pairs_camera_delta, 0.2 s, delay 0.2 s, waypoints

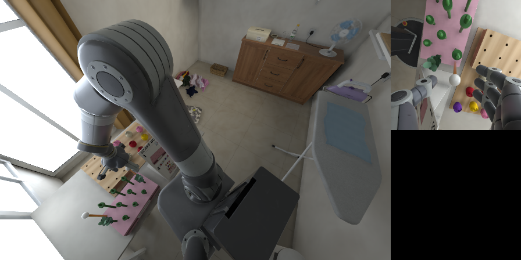R -363 196 692, -3 56 83, -95 -26 14, 79, tips 0 -52 176, 30 50 178, 0 50 179, -30 51 178. Base. Camera 1696, 0 -57 -82

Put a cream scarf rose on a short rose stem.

position x=-10 y=-37 z=-35 rotation rx=+0.1 ry=+0.2 rz=-0.1 grip=+1 thumb thumb_x=+0 thumb_y=+0 thumb_z=+0 index index_x=+0 index_y=-1 index_z=+0 middle middle_x=+0 middle_y=+1 middle_z=+0 ring ring_x=+0 ring_y=+0 ring_z=+0 | base forward=+0 left=+0 turn_left=+0.0
